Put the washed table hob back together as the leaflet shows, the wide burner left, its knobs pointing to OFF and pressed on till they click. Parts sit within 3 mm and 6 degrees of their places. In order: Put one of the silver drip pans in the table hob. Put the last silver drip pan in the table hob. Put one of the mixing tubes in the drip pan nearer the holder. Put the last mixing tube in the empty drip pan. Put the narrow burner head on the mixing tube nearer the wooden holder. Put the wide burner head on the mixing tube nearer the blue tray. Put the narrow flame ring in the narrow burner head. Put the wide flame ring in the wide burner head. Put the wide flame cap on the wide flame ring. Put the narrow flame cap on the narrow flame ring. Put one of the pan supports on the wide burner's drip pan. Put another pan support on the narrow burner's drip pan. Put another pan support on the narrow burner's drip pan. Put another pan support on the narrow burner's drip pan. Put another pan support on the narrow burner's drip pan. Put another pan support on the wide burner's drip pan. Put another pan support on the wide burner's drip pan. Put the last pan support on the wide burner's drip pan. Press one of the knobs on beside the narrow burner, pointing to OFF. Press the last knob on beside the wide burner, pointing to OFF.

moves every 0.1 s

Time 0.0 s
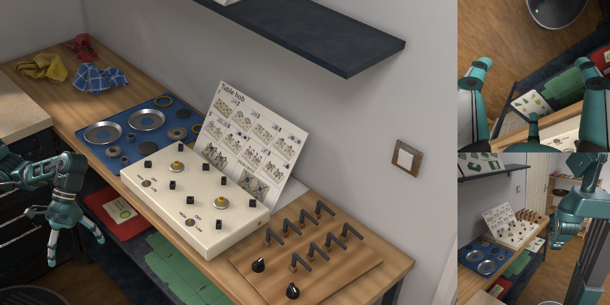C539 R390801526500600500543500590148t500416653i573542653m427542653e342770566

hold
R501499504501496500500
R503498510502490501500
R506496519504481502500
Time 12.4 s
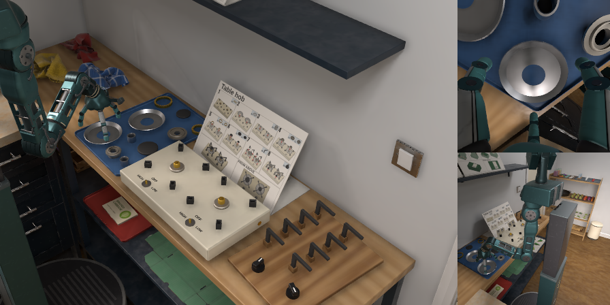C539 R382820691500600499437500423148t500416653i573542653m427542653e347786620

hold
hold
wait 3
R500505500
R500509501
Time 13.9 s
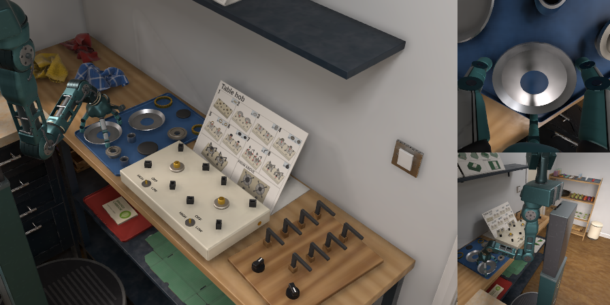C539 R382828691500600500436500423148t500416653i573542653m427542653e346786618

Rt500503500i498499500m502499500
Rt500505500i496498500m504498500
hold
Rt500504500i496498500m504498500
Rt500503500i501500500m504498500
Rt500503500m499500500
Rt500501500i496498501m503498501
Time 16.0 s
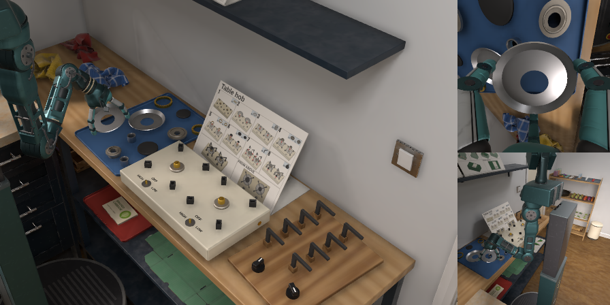C539 R391805683514596523401512512139t500423654i568539653m433539653e346786619

R517487483520543499500i486491503m513491503
R516490483522541500500i486491503m513491503
R516492484523540500500i486491503m513491503
R516493484525539501500i486490503m513491503
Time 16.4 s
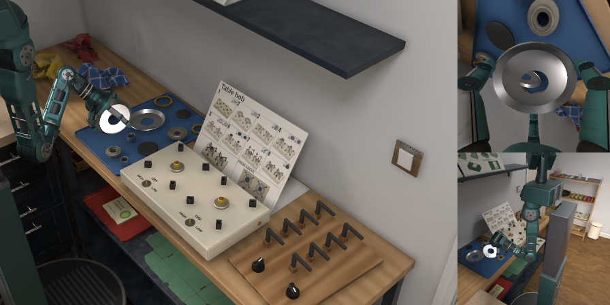C539 R398800677533586539425498567139t500423654i568539653m433539653e345786615

R516494484527538501500i486490503m513491503
R516495484529537503500i486490503m513490503
R516496484530536504500i486490504m513490503
R517497484530535506500i486490504m513490503
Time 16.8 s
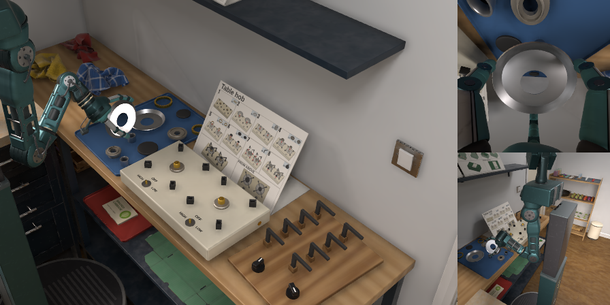C539 R405798670553569549469462587139t500423654i568539653m433539653e341785609

R517497484531535507500i486490504m513490503
R517497484531534510500t500508501i486490503m512490503
R517498484531533512500i486490503m512490503
R518498483530532515500i486490503m512490503
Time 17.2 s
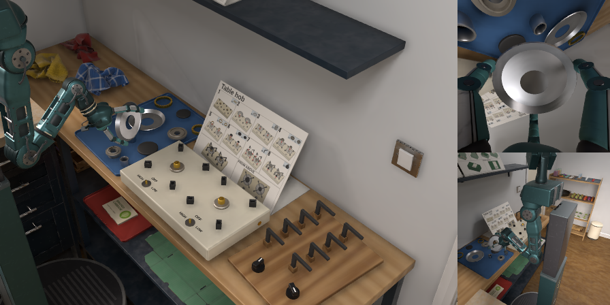C539 R413797664568556547517426565139t500423653i568539653m433539653e337785607

R519498483530532517500i486490504m512490503
R520498484530532518500i486490504m512490503
R519500484530531517500i486490504m512490503
R519500484530531516500i486489503m512490503
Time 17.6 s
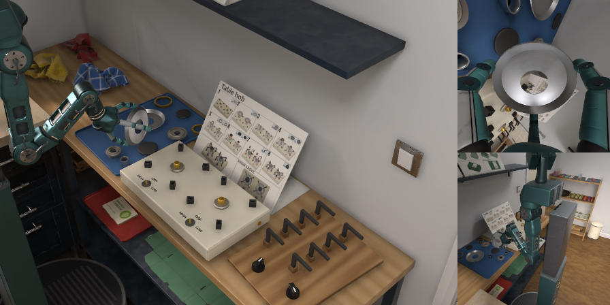C539 R421797657573556539556418512139t500423653i568539653m433539653e338785613

R519499483531531516500i486489503m512489503
R519499483530532517500i486489503m512489503
R519499484528532519500i487489503m512489503
R519499485526532522500i487489503m512489503
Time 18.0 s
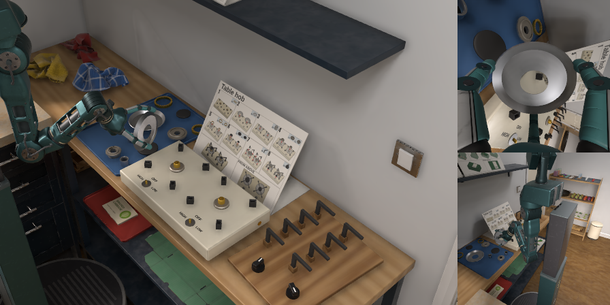C539 R429796649574561528566442452139t500423653i568539653m433539653e342786616

R520499484523532524500i487489503m512489503
R520499484521533525500i487489503m512489503
R520498484519534525500i487489503m512489503
R520498483517536526500t500509502i487489503m512489503
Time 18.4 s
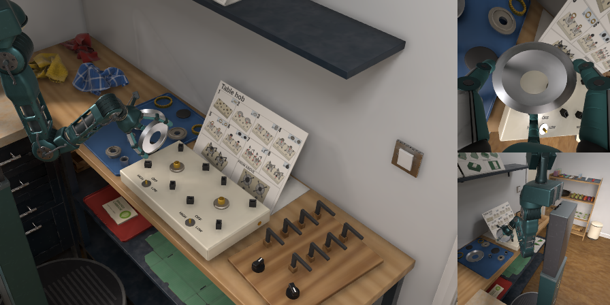C539 R437797642559579516546484413139t500423653i568539653m433539653e355785617

R521498483515537526500i487489504m511489503
R522499483512538524500i487489504m511489503
R522500482511539523500i487489504m511489503
R523502481509540522500i487489503m511489503
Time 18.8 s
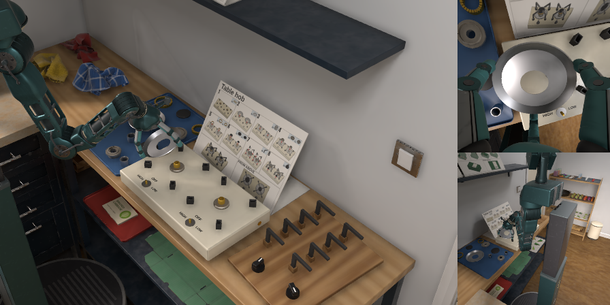C539 R446797635533594506493509401139t500423653i568539653m433539653e370782616

R524503480508540520500i487489503m511489503
R524507480505540518500i487489503m511489503
R523511481504538515500i487489503m511489503
R519515485502533512500i487489503m511489503
